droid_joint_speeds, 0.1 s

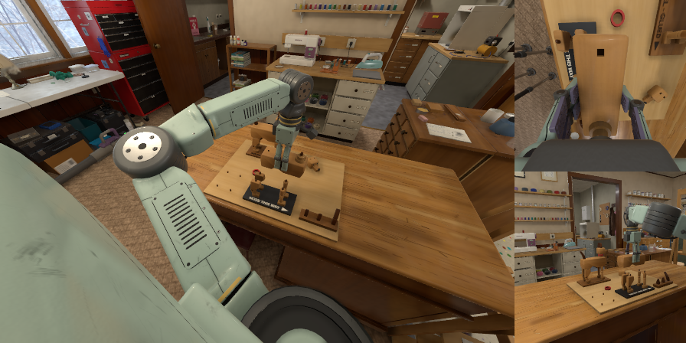R joints -80 106 79 101 72 96 58, 660 222 182, 1 0 -100, 99 15 1, 57. Torso joints 619. Base. Head 34 45. Camera 224 45 581, 59 39 -71, 56 -83 0

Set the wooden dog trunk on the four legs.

[-0.46, -0.06, -0.11, 0.46, -0.02, -0.03, -0.08, 0.60, 0.000, 0.000, 0.000, 0.00, 0.00, 0.00]
